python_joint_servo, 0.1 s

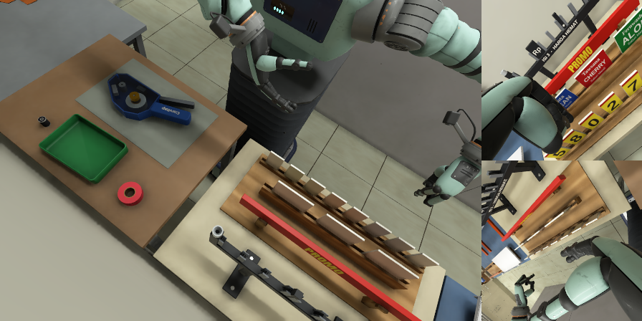R joints 119 49 -92 116 -54 20 -30, 378 137 1148, -7 99 7, 2 7 -100, 81, tips 13 -10 103, 20 89 104, 5 90 105. L joints -41 68 57 131 104 -81 37, 304 471 1002, 0 0 -100, -100 0 0, 0, tips 18 -37 67, 15 -40 104, 5 -37 62. Torso joints 236. Base. Camera 719 195 1483, -43 -15 -89, -57 81 14
right.servo_j([2.071, 0.857, -1.606, 2.027, -0.945, 0.356, -0.518])
right.gripper.move(0.081)
right.move_thumb(0.013, -0.010, 0.103)
right.move_index(0.020, 0.089, 0.104)
right.move_middle(0.005, 0.090, 0.105)
left.servo_j([-0.708, 1.179, 1.000, 2.285, 1.813, -1.417, 0.642])
left.gripper.move(0.000)
left.move_thumb(0.018, -0.037, 0.067)
left.move_index(0.015, -0.040, 0.104)
left.move_middle(0.005, -0.037, 0.062)
torso.move(0.236)
base.move(0.000, 0.000, 0.000)

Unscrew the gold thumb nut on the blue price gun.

right.servo_j([1.938, 0.923, -1.525, 2.065, -0.585, 0.008, -0.081])
left.servo_j([-0.708, 1.179, 0.998, 2.285, 1.811, -1.416, 0.642])
left.move_thumb(0.018, -0.037, 0.068)
left.move_index(0.014, -0.040, 0.105)
left.move_middle(0.005, -0.036, 0.063)
